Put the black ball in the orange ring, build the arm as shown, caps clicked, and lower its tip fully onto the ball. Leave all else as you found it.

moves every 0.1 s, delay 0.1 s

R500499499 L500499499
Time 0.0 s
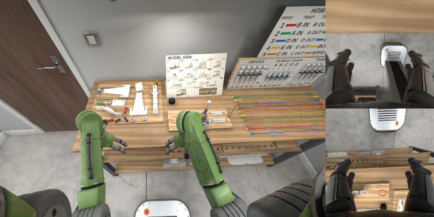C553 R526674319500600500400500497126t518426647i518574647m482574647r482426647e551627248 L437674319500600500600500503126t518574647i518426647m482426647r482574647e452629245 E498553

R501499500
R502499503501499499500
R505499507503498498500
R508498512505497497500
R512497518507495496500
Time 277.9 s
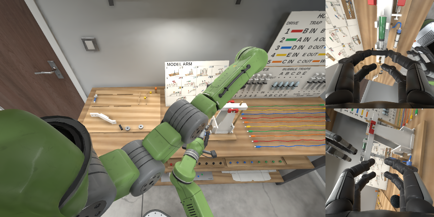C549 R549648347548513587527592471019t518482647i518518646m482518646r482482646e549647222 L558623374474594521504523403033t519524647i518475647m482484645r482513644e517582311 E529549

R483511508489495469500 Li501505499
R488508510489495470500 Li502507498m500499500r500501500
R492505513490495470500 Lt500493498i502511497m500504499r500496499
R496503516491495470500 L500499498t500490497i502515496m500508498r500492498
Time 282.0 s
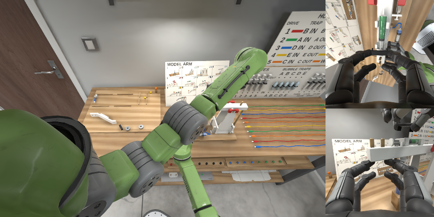C549 R548649376539491591592499460019t518482647i518518646m482518646r482482646e544643245 L558623374475594522505523403033t519524647i518475647m482484645r482514645e517583311 E529549

L499504498i501505499r500503501
L499505498500502500500i501506498m500499500r500501500
L498505498t500494498i501509498m500502499r500498499
L499504499t500492497i501511497m500505498r500495498
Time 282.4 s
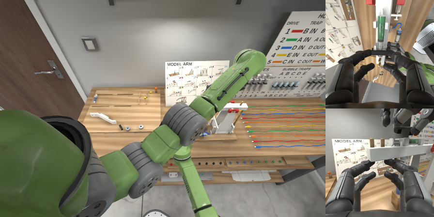C549 R548649376539491591592499460019t518482647i518518646m482518646r482482646e544643245 L558625374475594522503523403034t519524647i518475647m482480646r482517646e517585310 E529549

L499502501t500491497i501513496m500507498r500493498
L499500503t500490497i501515496m500507498r500493498
L500499504t500490497i501516495m500506498
L500500503497500500500i502514496m500502499r500498499
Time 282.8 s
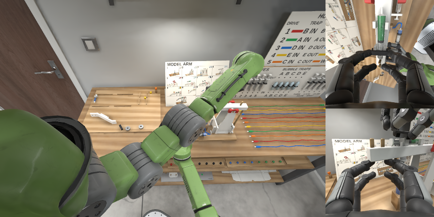C549 R548649376539491591592499460019t518482647i518518646m482518646r482482646e544643245 L558627375475594522502523403032t519523647i518475647m482486644r482511644e517586311 E529549

L499500503494500500500t500492498i502511497m500498501r500502501
L499499503491500500500t500494499i502509498m500495502r500505502
L499500502490500500500t500495499i502507498m500494502r500506502
L499500502490500499500t500496499i502506499m500494502r500506502e504483518
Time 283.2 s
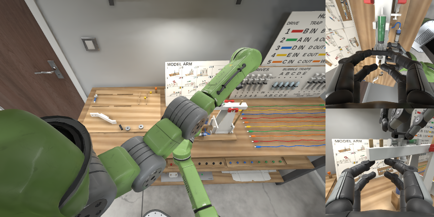C549 R548649376539491591592499460019t518482647i518518646m482518646r482482646e544643245 L558627376475596514502515401033t519524647i518475647m482487644r482511644e518581315 E529549

L499501501490500499500i502505499m500495501e504487517
L499500499493500500500i502506499
L499501497496500500500t500495499i502508498m500500499r500499500
L499501495498500499500t500493498i502510497m500504499r500497499
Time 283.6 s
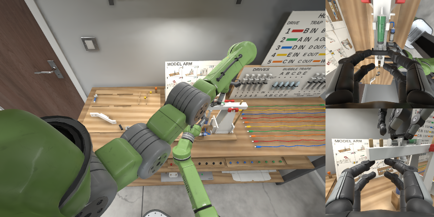C549 R548649376539491591592499460019t518482647i518518646m482518646r482482646e544643245 L558628377475597500503501400033t519524647i518475647m482481646r482516646e520574321 E529549

L499501495t500492498i502512497m500505499r500495498
Li502512497
Li502510497r500498499
Lt500494499i502509498m500498501r500502501
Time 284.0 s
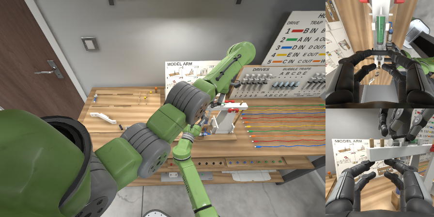C549 R548649376539491591592499460019t518482647i518518646m482518646r482482646e544643245 L558628376476597498503499400033t519524647i518475647m482485644r482512644e519574321 E529549

Lt500495498i502507498m500497501r500504501
Lt500496499i502505499r500503501
Lt500499500i501502500m500501500r500499500
Lt500501500i500499500m500502499r500498499
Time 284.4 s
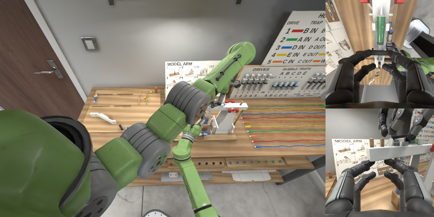C549 R548649376539491591592499460019t518482647i518518646m482518646r482482646e544643245 L558628376476597498503499400033t519524647i518475647m482483645r482515645e519574321 E529549

Lt500501500i500499500m500501499r500499499
Lt500502500i500498500m500499500r500501500
Lt500502500i500498500m500497500r500503500
Lt500505500i500495500m500491501r500508501
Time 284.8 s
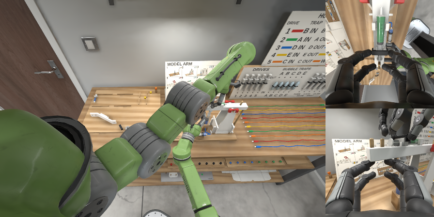C549 R548649376539491591592499460019t518482647i518518646m482518646r482482646e544643245 L558628376476597498503499400037t519526647i518473647m482484644r482513644e519574321 E529549

Lt500506499i500494499m500487501r500515501
Lt500504500i500496500r500514502
Lt500501499m500492501
Li500501500r500505501
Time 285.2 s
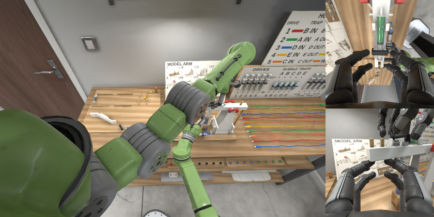C549 R548649376539491591592499460019t518482647i518518646m482518646r482482646e544643245 L558628376476597498503499400048t519532647i518468647m482473645r482526645e519574321 E529549

Li500501500
Lr500502500
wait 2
L499491498e502498502
L499484498e502495502
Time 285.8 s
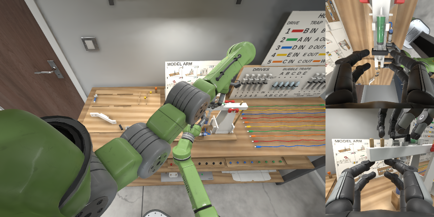C549 R548649376539491591592499460019t518482647i518518646m482518646r482482646e544643245 L558628376476597498503499400047t519531646i518469647m482469646r482531646e519574321 E529549

L499487498e502495502
L499495498e502498502
Le502499502
hold
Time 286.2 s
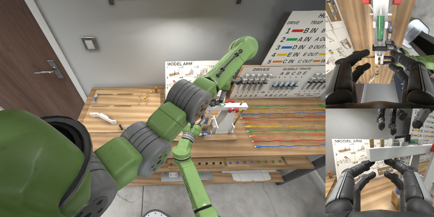C549 R548648376539491591592499460019t518482647i518518646m482518646r482482646e544643245 L558624376476597498502499400047t519531646i518469647m482469646r482531646e519572321 E529549

Lt500498500i500503499m500502500r500498500
L498500498500500496500t500492500i500509499m500508500r500492500
L498500498500500492500t500489500i500512500m500511500r500488500
L497501498501500491500t500489500i500511500m500511500r500488500
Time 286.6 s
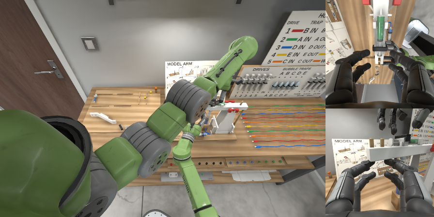C549 R548648376539491591592499460019t518482647i518518646m482518646r482482646e543643245 L558624376478598498502499400041t519529646i518471646m482472646r482529646e518573321 E529549

L497501498501500490500t500490500i500510500m500511500r500489500
L497501498500500490500t500492497i500512496m500512496r500488496
L498501498500500491500t500499500i500501500m500501500r500499500
Lt500499500i500502500m500502500r500498500
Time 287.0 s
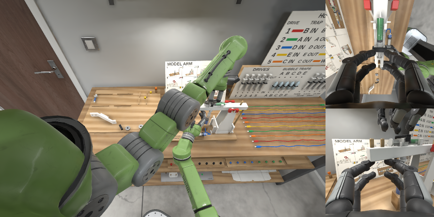C549 R548648376539491591592499460019t518482647i518518646m482518646r482482646e544643245 L558625376493600500502500400014t519515646i518485646m482485646r482515646e513580319 E529549

L500501499500500499500t500487495i500518492m500518492r500482492
Lt500500501i500500501m500499501r500500501
Lt500496499i500507498m500506498r500493498
L499499498t500506503i500491504m500492504r500507504
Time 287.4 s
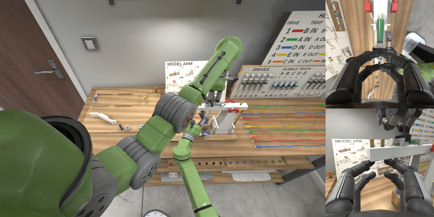C549 R548648376539491591592499460019t518482647i518518646m482518646r482482646e544643245 L558625376497600500502500400000t519508643i518495642m482494643r482507643e511582319 E529549

hold
L499501498
L499503498m500498501
R500499499 L500505498
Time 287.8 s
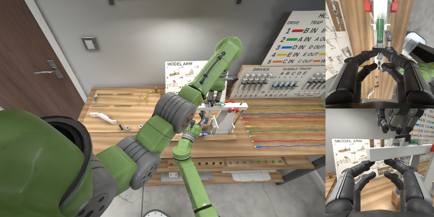C549 R548648376539491591592499460019t518482647i518518646m482518646r482482646e544643245 L557625376497600500502500400011t519514646i518487646m482487646r482513647e511582319 E529549

R500498499 L500504499r500501500
R500497499 L500506498
R500497500 L500508498i500499501
R500496500 L500509499e501509501
